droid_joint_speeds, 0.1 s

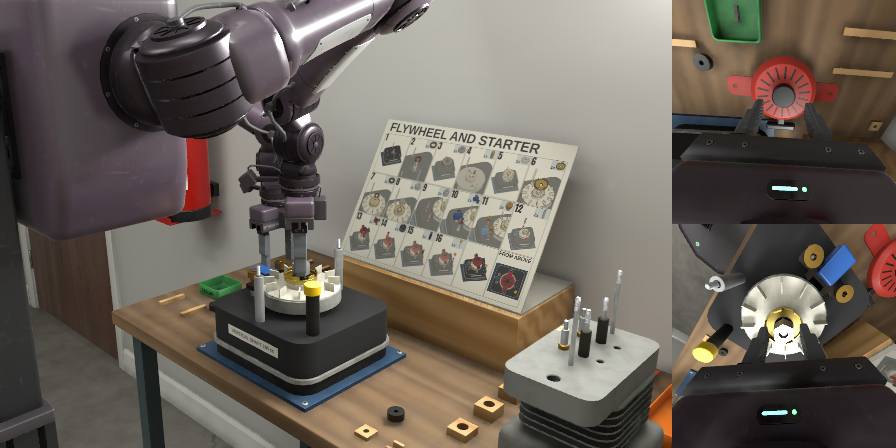R joints 110 6 -125 102 -54 13 48, 419 -4 182, 0 0 -100, 69 72 0, 42. L joints 90 28 -123 72 -58 10 45, 560 219 92, 0 0 -100, 100 -2 0, 56. Torso joints 810. Base. Camera -332 -818 598, 68 66 -30, 70 -72 0

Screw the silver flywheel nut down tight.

[0.23, -0.17, -0.26, 0.06, 0.33, 0.13, -1.98, 0.62, 0.01, 0.00, 0.00, 0.01, -0.01, 0.00, 0.00, 0.49, -0.004, 0.000, 0.000, 0.00]
